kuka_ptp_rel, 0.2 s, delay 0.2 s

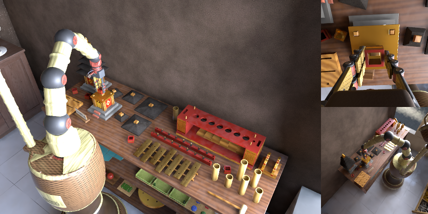R joints -14 24 30 84 0 42 26, 619 148 197, -1 0 -100, -22 -98 0, 39. Torso joints 244. Base. Camera -657 -854 1422, 68 29 -67, 37 -93 -2

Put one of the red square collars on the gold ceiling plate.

PTP_REL {A1 0.00, A2 0.13, A3 -0.03, A4 -0.13, A5 0.00, A6 0.06, A7 -0.01}
GRIP(30.3)
